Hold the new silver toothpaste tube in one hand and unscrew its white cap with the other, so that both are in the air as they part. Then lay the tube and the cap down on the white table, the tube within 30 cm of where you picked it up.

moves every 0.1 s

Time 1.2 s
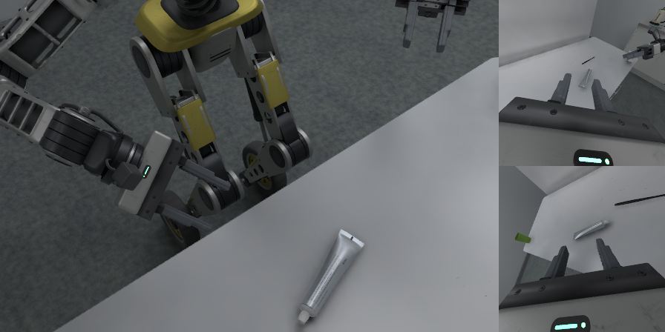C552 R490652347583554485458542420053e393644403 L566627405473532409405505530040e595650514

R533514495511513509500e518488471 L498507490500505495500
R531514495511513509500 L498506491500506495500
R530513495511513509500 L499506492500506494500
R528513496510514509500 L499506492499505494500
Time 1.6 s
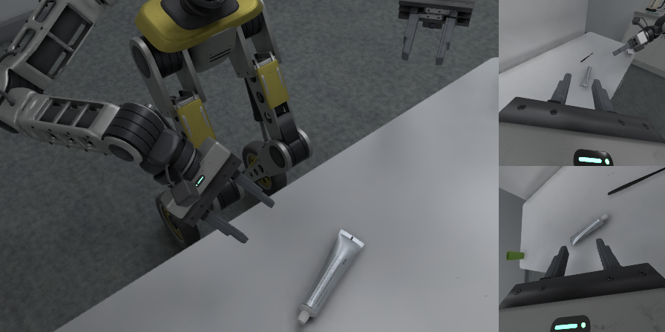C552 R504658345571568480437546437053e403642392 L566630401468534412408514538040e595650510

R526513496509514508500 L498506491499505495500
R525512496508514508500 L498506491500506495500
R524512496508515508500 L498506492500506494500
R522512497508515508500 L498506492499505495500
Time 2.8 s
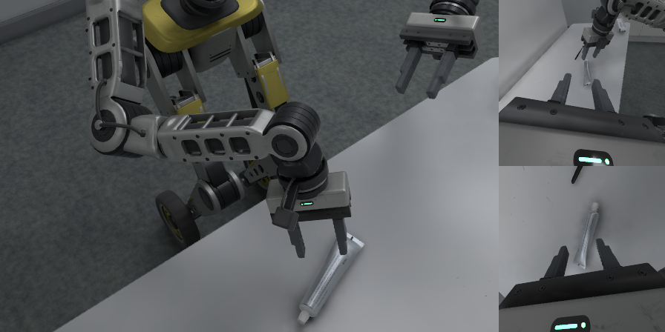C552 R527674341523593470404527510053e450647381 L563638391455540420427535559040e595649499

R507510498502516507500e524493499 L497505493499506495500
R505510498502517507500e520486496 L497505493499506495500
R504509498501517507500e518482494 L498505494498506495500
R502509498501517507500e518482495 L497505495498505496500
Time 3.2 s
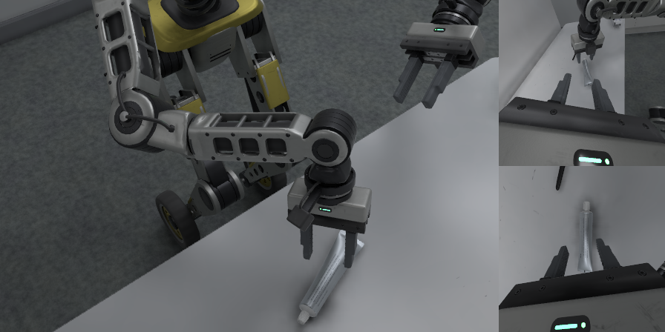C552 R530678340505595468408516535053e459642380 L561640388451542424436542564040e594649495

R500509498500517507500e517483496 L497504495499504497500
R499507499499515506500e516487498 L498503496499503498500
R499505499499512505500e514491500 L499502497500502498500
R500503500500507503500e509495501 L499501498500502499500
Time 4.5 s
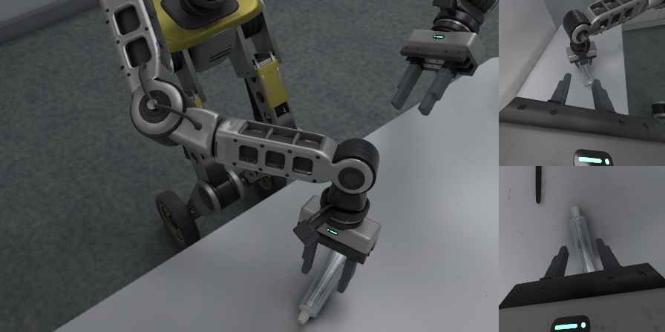C552 R529690337489594468416508554053e468638381 L560641386449543426441545567040e593649492

R499519494
R499512496
hold
hold
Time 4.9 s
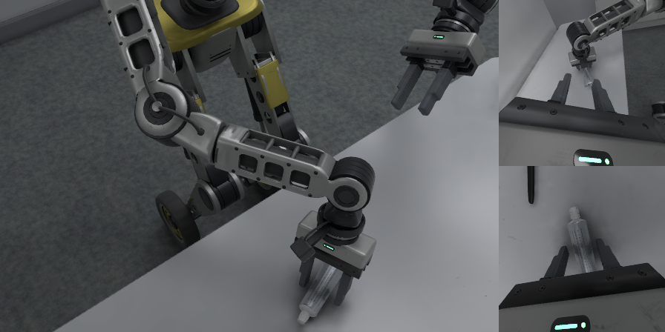C552 R528695335489594468416509554053e468640382 L560641386449543426441545567040e593649492

R500499500500500500497
R500500500
R500500500500500500497
R500500501500500500497
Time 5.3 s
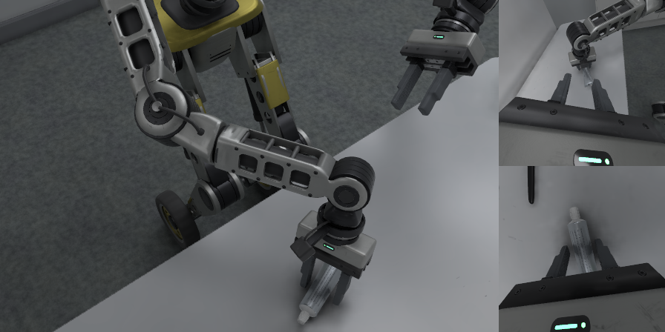C552 R528695335489594468416509554048e468640382 L560641386449543426441545567040e593649492

R500500500500500500497
R500500500500500500497
R500500500500500500497
R500500500500500500497
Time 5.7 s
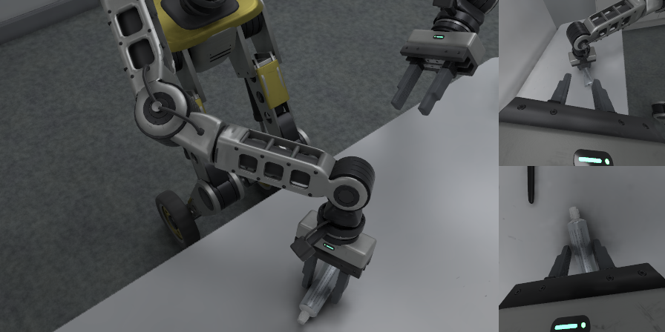C552 R528695335489594468416509554042e468640382 L560641386449543426441545567040e593649492

R500500500500500500497
R500500500500500500497
R500500500500500500497
R500500500500500500497
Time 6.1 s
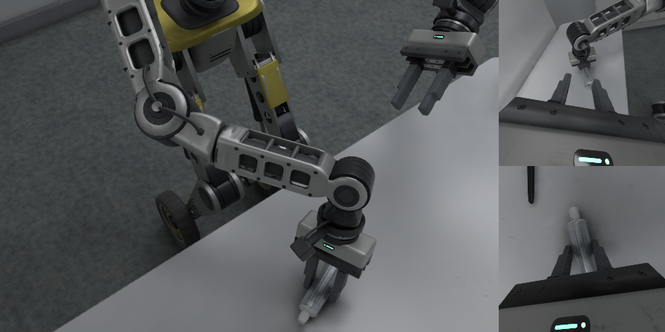C552 R528695335489594468416508554036e468640382 L560641386449543426441545567040e593649492

R500500500500500500497
R500500500500500500497
R500500500500500500497
hold
R500500500500500500497
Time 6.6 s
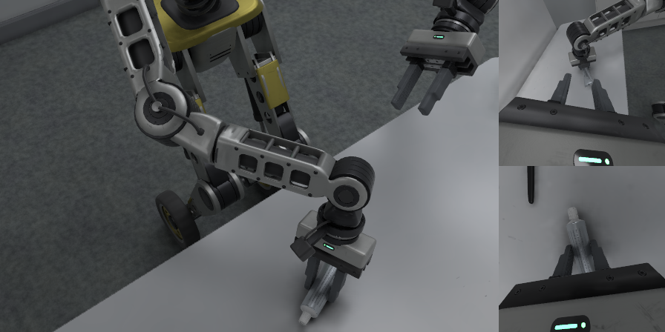C552 R528695335489594468416508554032e468640382 L560641386449543426441545567040e593649492

R500495501501498500500 L500501500500500499500
R501488501501495499500 L500501499500501499500
R501484502502491499500 L499501498499502499500
R501484505504487500500 L498502498499502498500
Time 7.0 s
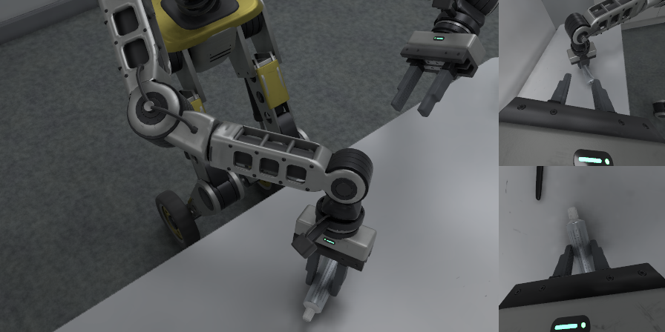C552 R528691335492595469413508548032e466639380 L560642386448543426442546567040e593649492

R501484506505484500500 L498503498499503498500
R501485506505482499500 L498502497499503498500
R501488506505482498500 L498503496499504497500
R501489507505482498500 L497503496499504497500
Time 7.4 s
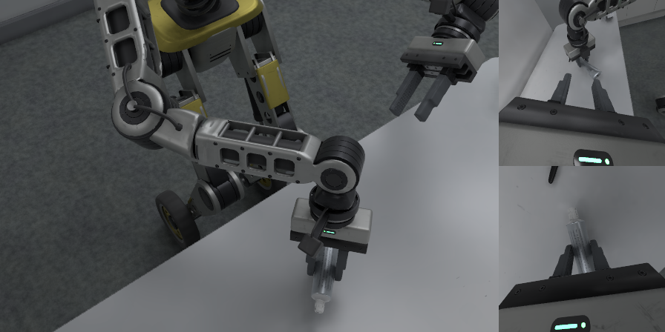C552 R529685338502597476402507521032e461637378 L559643384446544429448549570040e592648490

R502490507504482498500 L497503496499504497500
R501490507503482498500 L497504496498505497500
R501491507503482498500 L497504496498505497500
R501491507503483498500 L497504496498505497500
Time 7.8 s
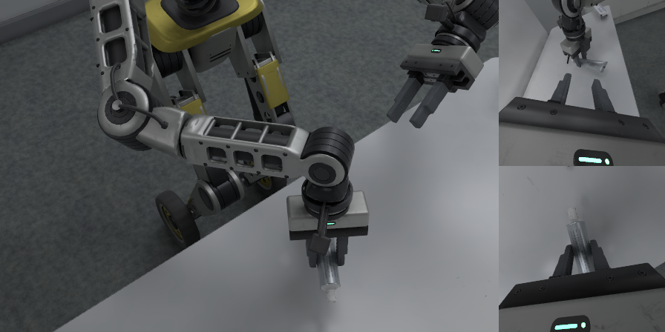C552 R529681342510598483401509494032e457635376 L558645382443545431455553572040e592648487

R502492508502483497500 L497503496498505496500
R501492508502482497500 L497504496499504496500
R500493508502482497500 L496504496499504497500
R501493507501482496500 L497504496498505497500
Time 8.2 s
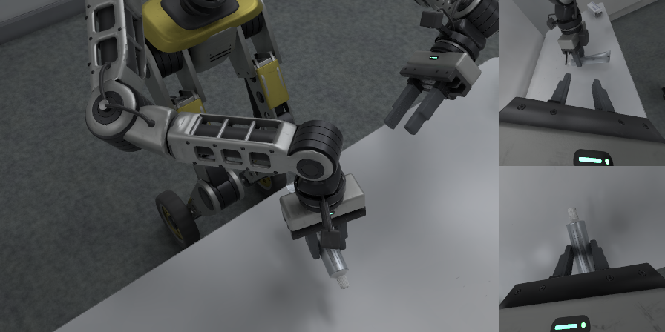C552 R530677345519598489406514468032e453635375 L557647381441547434463557574040e591648484

R501493508501482496500 L497503497498505497500
R501493508501482496500 L497503497498505497500
R501493508500483495500 L496504497498505497500
R501494508500483495500 L496504496498505497500
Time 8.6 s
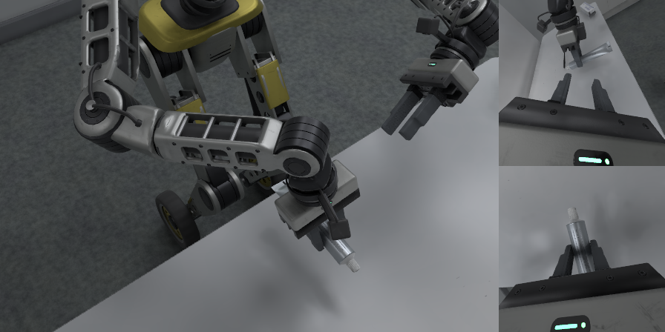C552 R530674349528596496420521444032e449635375 L555648379438547438472561574040e589647481

R501494508499483495500 L497503496498505498500
R501494508499483495500 L497503497498505498500
R501494507499483495500 L496503497498505497500
R501494507499482494500 L496503497498504497500
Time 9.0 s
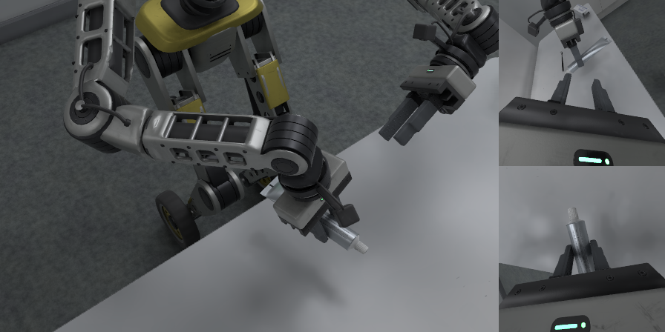C552 R531672352535594503439525425032e446635375 L554649378435548441480564574040e588647478

R501495508498482494500 L496503497498504497500
R501494508497483493500 L497504497498505497500
R501494507497484493500 L497503497498505498500
R501495507498484493500 L496503498498505498500
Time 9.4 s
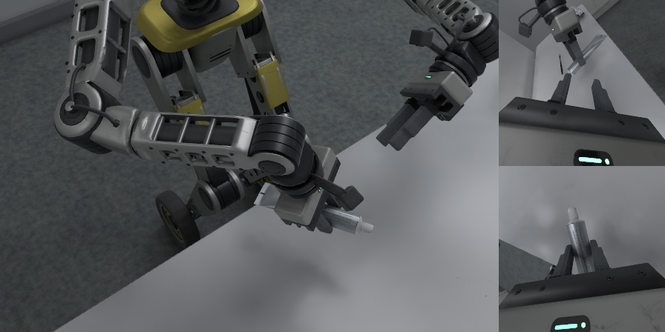C552 R531670355543590509463527411032e442635375 L552651376433549444488567573040e587646476

R501496508497484493500 L496503498498505497500
R500496508496484493500 L496503497498505497500
R500495507496484492500 L496503497498505498500
R501496507496484492500 L496503498498505498500
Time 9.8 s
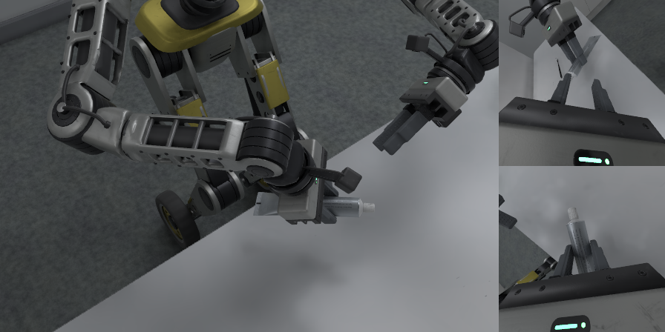C552 R531668358550585516489524404032e439637376 L550652375430550448496569572040e586646473

R501496507496484492500 L496503498498505498500
R501496507495484491500 L497503498498505498500
R500497507495485491500 L496503498497505498500
R501497507495486491500 L496503498497505498500
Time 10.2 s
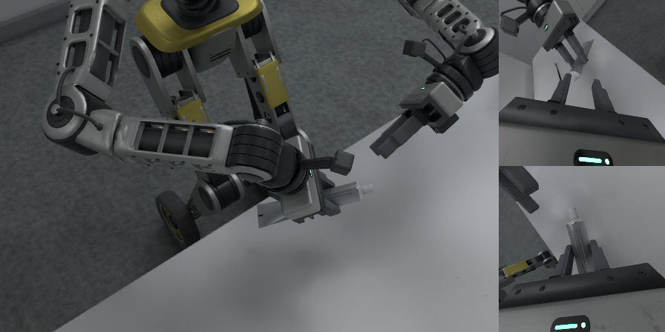C552 R532666361557579522515517403032e436638377 L548654374428550452504572569040e584645471

R501498506494486491500 L496503498498504498500
R500499505494485490500 L497502498499504498500
R500498505494486490500 L497502499498504498500
R501500505494487490500 L497502499498503499500
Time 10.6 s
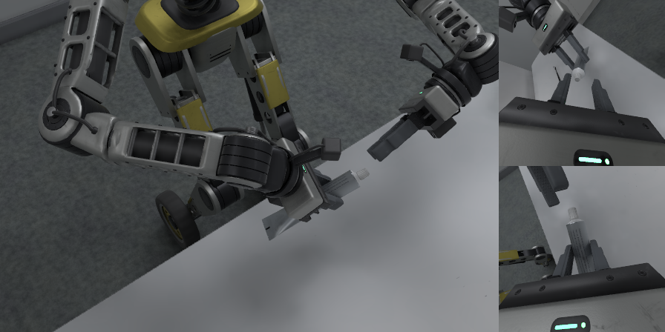C552 R532666364563573528537504407032e434640378 L547655373427551455510574566040e583644468

R501501504494488491500 L498501500499502499500
R501502502495490493500 L499501500499502499500
R500501501497494495500
R500500501
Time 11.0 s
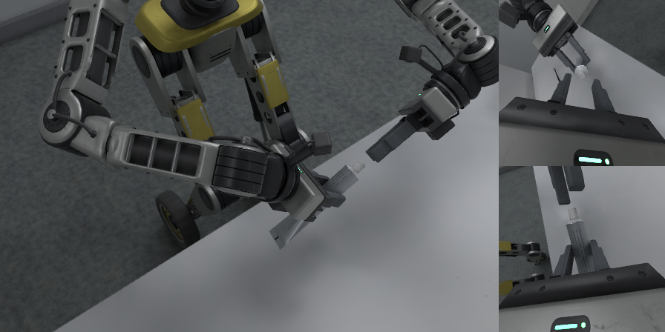C552 R532667365566568532548494413032e433643379 L547655373426551456512575565040e582644468

hold
hold
L499500499
L495503497498502498500
L491506494496504497500
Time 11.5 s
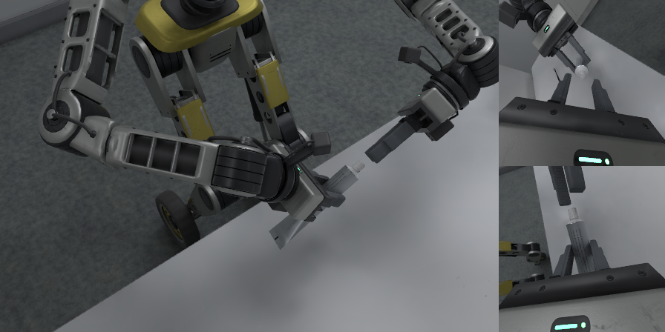C552 R532666365566568532548494412032e433643379 L546656373426551456514575564040e582644467

L488508492496504496500
L488508493496503496500
L493505496
L498502499
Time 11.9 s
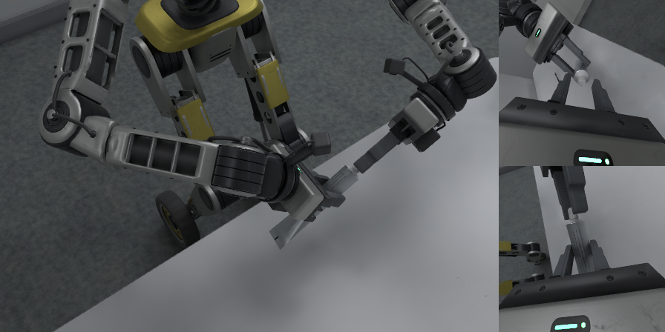C552 R532667365566568532548494412032e433643379 L541659370426552457520578560040e579644465

hold
L500500500500501500500
hold
L500499500500500500500
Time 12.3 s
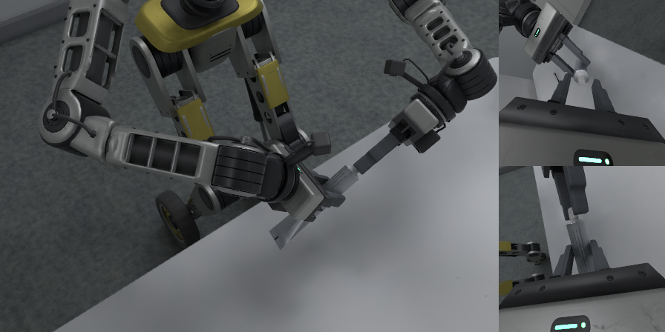C552 R532666365566568532548494412032e433643379 L541659370426552457521578559040e579644464

hold
hold
L500500500500500500460
hold
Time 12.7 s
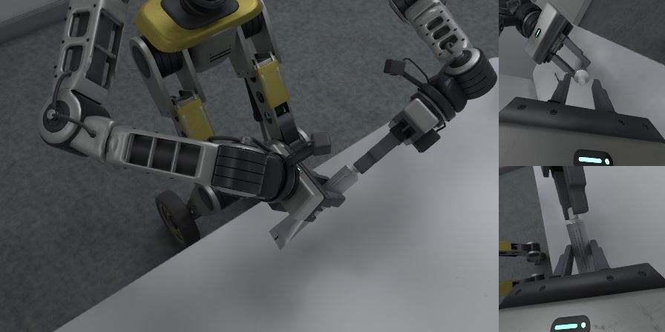C552 R532667365566568532548494412032e433643379 L541658370426552457521578559025e579644464

hold
hold
L500500500502498501500
L500500500512491507500
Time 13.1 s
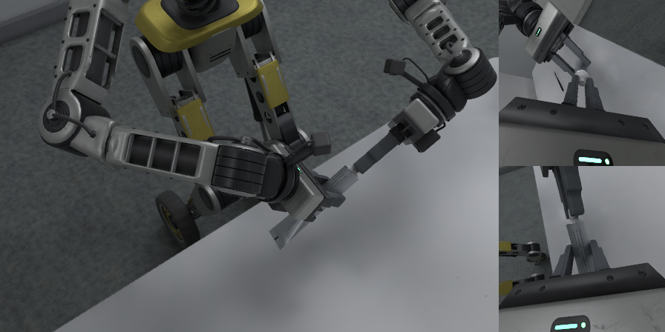C552 R532666365566568532548494412032e433643379 L541658370426552457517576563014e579644464

L500500500524483514500
L500500500533477519500
L500500500537474521500
L501500500539472522500
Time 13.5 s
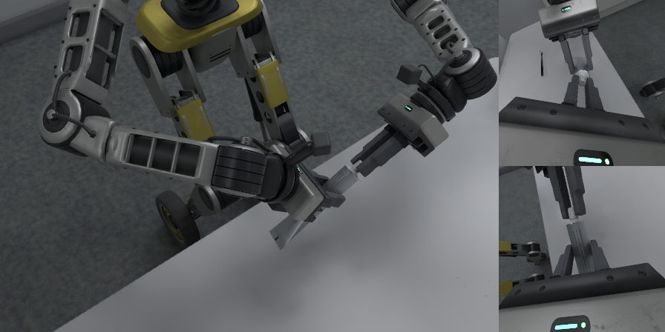C552 R532667365566568532548494412032e433643379 L541658370426552457473535590014e580644464

L501500500539472522500
L501500500539472522500
L501500500539472522500
L501501500540472522500e499501500
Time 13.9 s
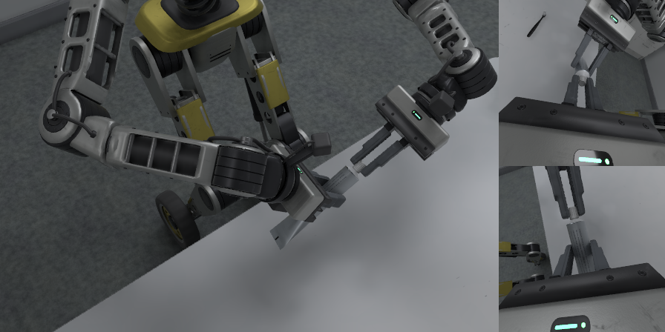C552 R533667365566568532547494412032e433643379 L541658370426552457437469571014e581643465

L501501500540472522500
L500501499539472522500
L501500499539471522500
L501500500540471522500
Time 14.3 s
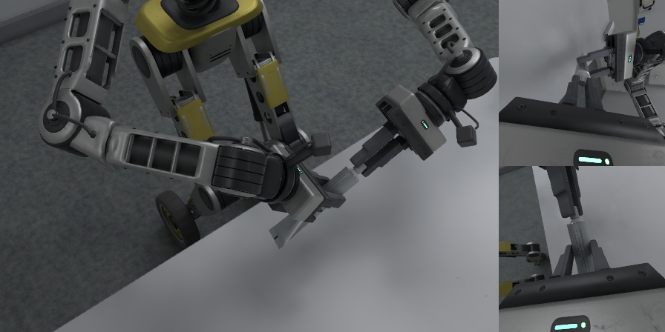C552 R533667365566568531547495412032e433643379 L541658370426552457439421509014e581643465

L501501500540472522500
L501501500539472522500
L501501500539472522500
L501501500540472522500
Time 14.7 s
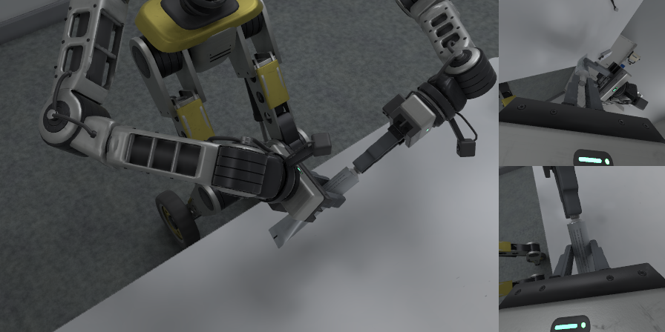C552 R532667365566568532548495412032e433643379 L541658370426551457479421442014e582642465

L501501500540472522500
L501501500540472522500
L501501500540472522500
L501501500540473522500
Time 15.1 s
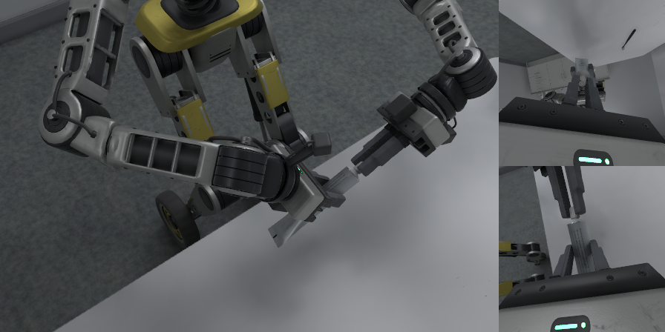C552 R532667365566568532548495412032e433643379 L542658370426551457532470410014e583641465

L501501500540473522500
L500501500540472521500e501498500
L500501500539473521500
L500501500535475520500
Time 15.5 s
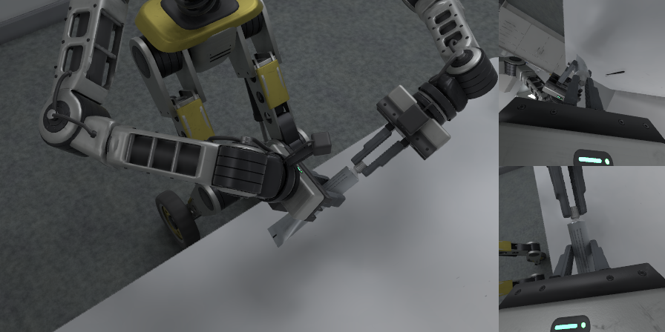C552 R532667365566568532548494413032e433643379 L542658370426552457564535432014e583639465

L500501500530479517500
L500501501518488509500
L500500501507496503500
hold
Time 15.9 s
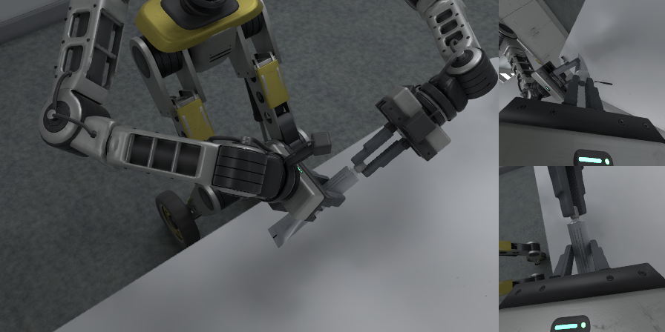C552 R532667365566568532548494413032e433643379 L542658370426552457567557452014e584639465

hold
L500501500500500499513
hold
hold
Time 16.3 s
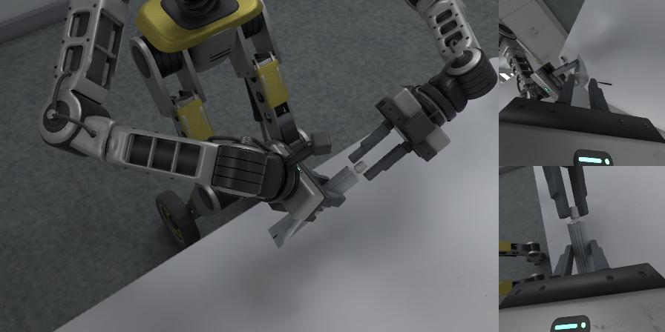C552 R532666365566568532548494412032e433643379 L542659370426552457568556452027e584639465

hold
L499499500498502499500
L499499500487509493500
L500499500476517486500
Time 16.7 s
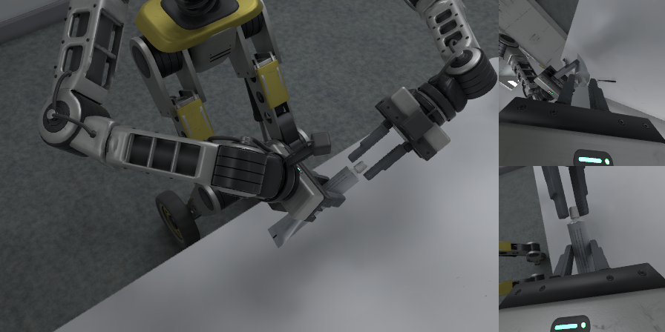C552 R532666365566568532548494412032e433643379 L542658370426552457566544440027e584639465

R500500500 L501500500468523481500
L500500500463526479500
L500500500461527478500
L499500500461528478500
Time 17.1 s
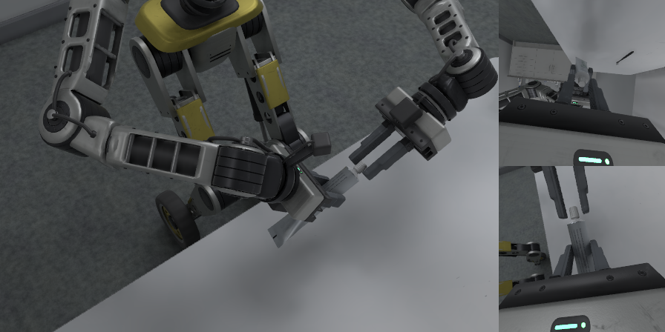C552 R532667365566568532548494412032e433643379 L542658370426552457540483410027e583640465

L499500500461528477500
L500500500460528477500
L500500500460528478500
L500500500461528478500
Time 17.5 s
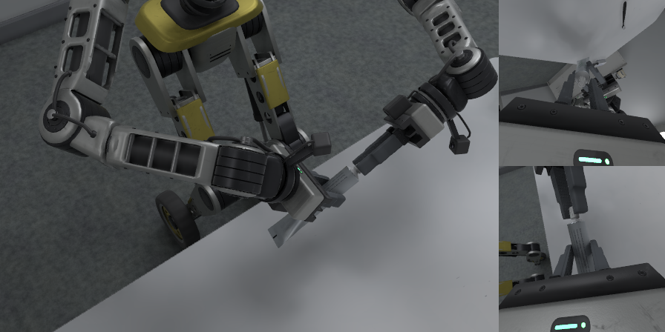C552 R532667365566568532548494412032e433643379 L542658370426552457489428432027e582641465

L500500500461527477500
L500500500461527477500
L500500500461528478500
L500500500461528478500
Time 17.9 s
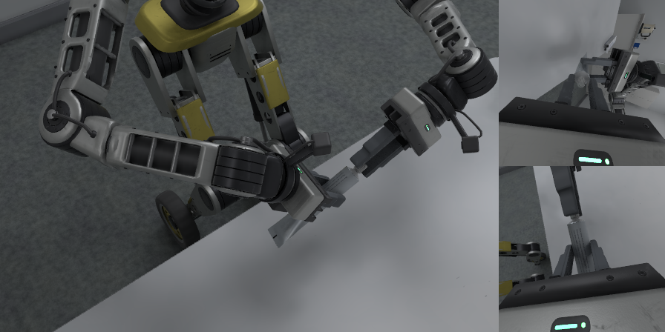C552 R532667365566568532548494412032e433643379 L542658370426552457445417494027e582642465

L500500500461528478500
L500500500461528477500e496504500
L500500500460528477500
L500500500460528478500
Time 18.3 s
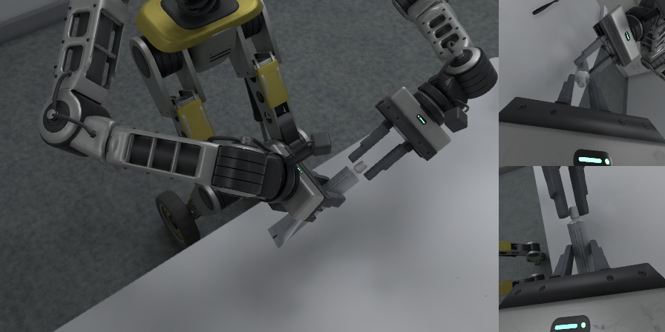C552 R532666365566568532548494412032e433643379 L542658370426552457434457561027e580643465

L500500500461528478500
L500500500461527478500
L500500500461527478500
L500500500461528477500
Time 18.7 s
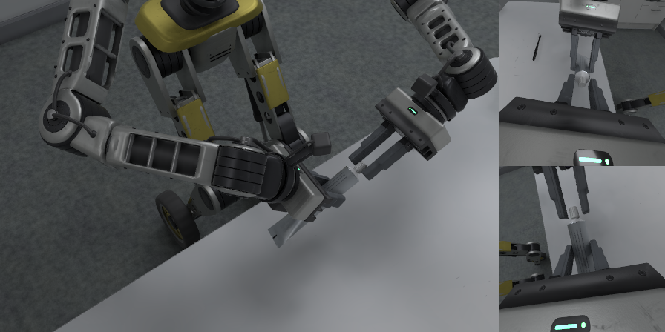C552 R532667365566568532548494412032e433643379 L542658370426552457463522590027e580644465

L500500500461528477500
L500500500461527478500
L500500501465525480500
L500500500471521483500
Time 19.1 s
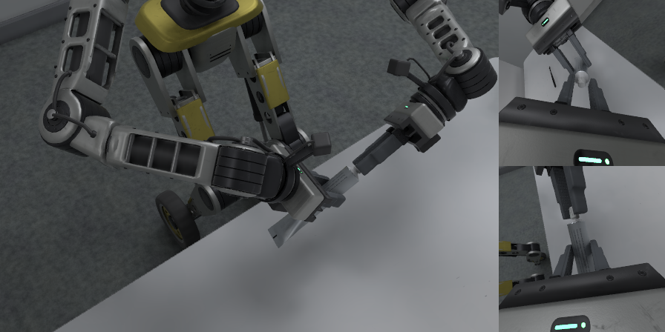C552 R532667365566568532548494412032e433643379 L542659370426552457511572569027e580644465

L500499500483512490500
L500499500494504497500
hold
L500500500500500500500
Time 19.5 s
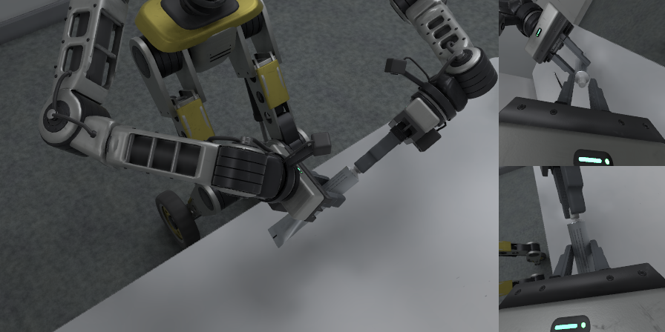C552 R532667365566568532548494412032e433643379 L542658370426552457519577560027e580644465

L500500500500500500473
hold
hold
hold
L500500500502499501500
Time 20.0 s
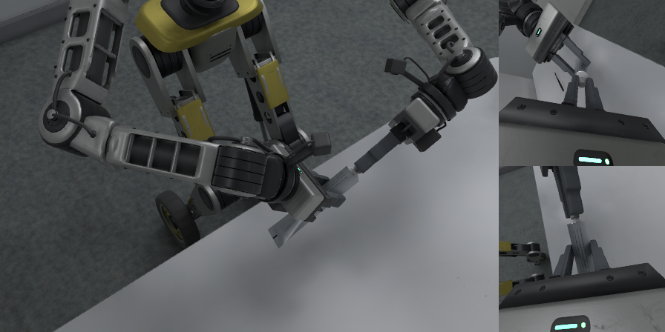C552 R532667365566568532548494412032e433643379 L542658370426552457520577560014e580644465

L500500500512491507500
L500500500524483513500
L500500500533477518500
L500500500537474521500e499501499
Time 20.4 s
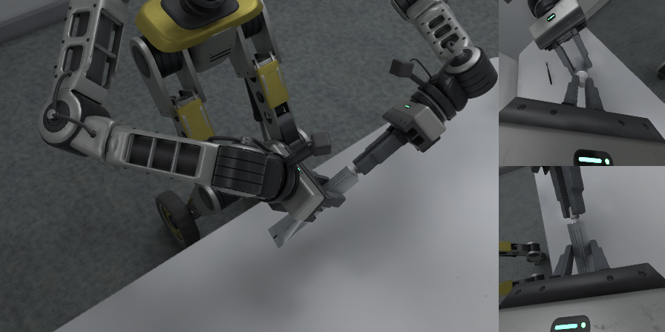C552 R532667365566568532548494412032e433643379 L542658370426553457491555583014e580643465

L500501500538472522500
L500501500539472523500
L500500500539472523500
L500500500539472522500
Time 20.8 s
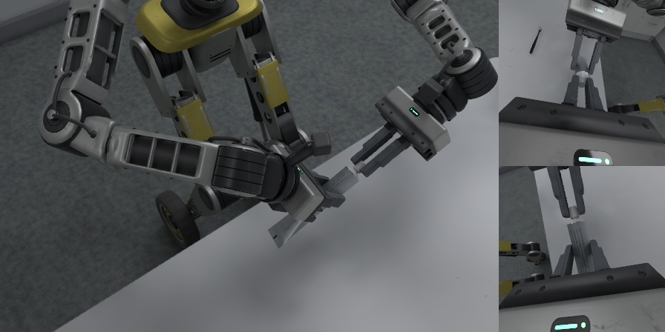C552 R532667365566568532548494412032e433643379 L542658370426552457446493584014e580644465

L500500500539472522500
L500500500540472522500
L500501500540472522500
L500501500539472522500
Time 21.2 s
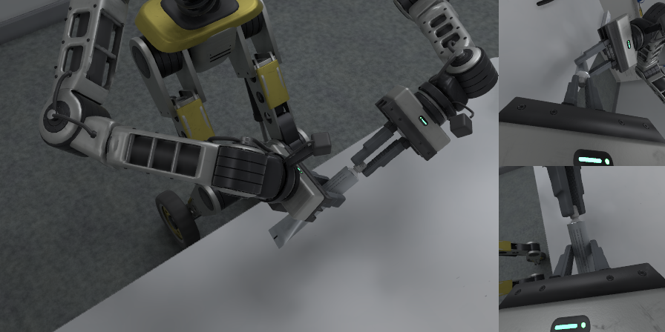C552 R532667365566568532548494413032e433643379 L542658370426552457433434534014e581642465

L500501500539472522500
L500500500539472522500
L501500500539472522500
L501501500539472522500e500500500
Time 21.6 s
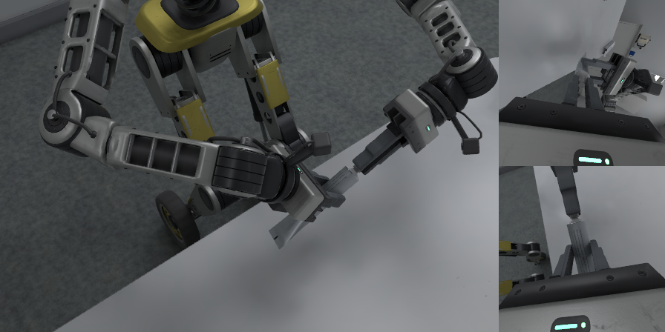C552 R532667365566568532548494413032e433643379 L542658370426552457461415465014e582642465

L500501500540472522500
L500501500540472522500
L500501500539473522500
L500501500539473522500
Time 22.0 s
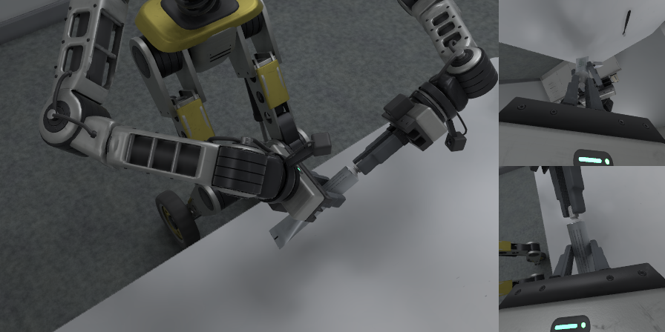C552 R532667365566568532548494412032e433643379 L542658370426552457512447416014e582641465

L501500500540472522500
L501500501540472522500
L501500501540472522500
L501500501539473521500
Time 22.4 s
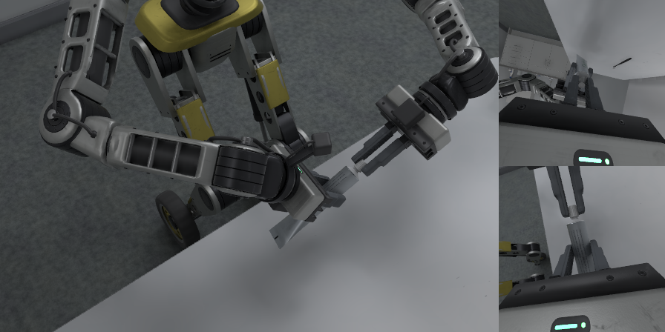C552 R533667365566568532548495412032e433643379 L542658371426552457556512418014e584640466

L501500500535476519500
L501499500529480517500
L502498501518488510500
L502498501506495503500
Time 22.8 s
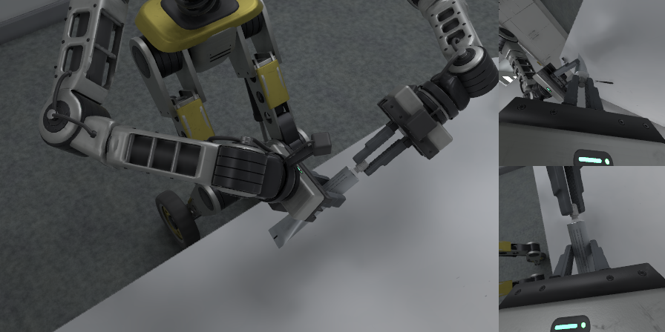C552 R532666365566568532548494412032e433643379 L543658371426552457567555451014e585638466

hold
hold
hold
R497503497500502502500 L506496504
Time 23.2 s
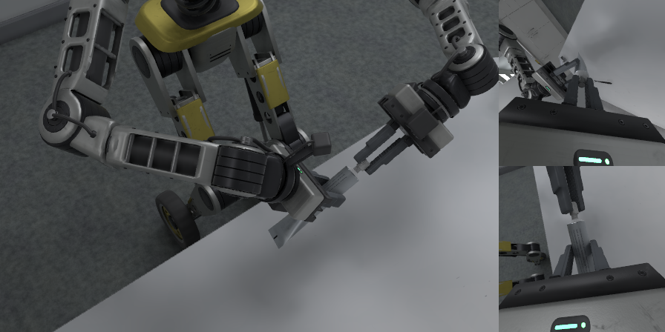C552 R532666365566568532548494412032e433643379 L543658371427553457568555452014e585638466

R495506494500505505500 L512494507500501499500e505499505
R496507493501509507500 L517497510502501492500e508493506
R498508492501512509500 L519502512503501485500
R499509491501513510500 L519508512504501482500
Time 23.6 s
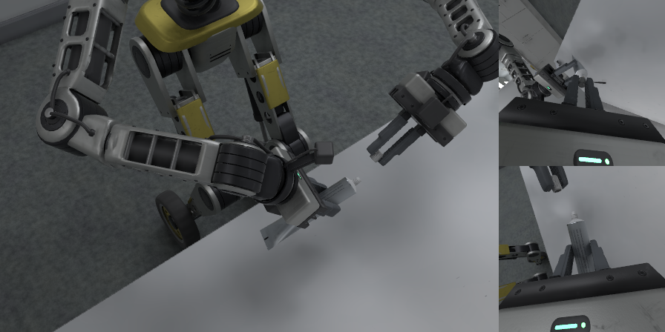C552 R531670362562574524537500407032e432641379 L550657375433562459573548452014e589635469

R500509492501513510500 L518514511504501481500
R501509492501513510500 L516518509504501481500
R502510492501512510500 L514519509504501481500
R502511491501512510500 L514521508504501481500
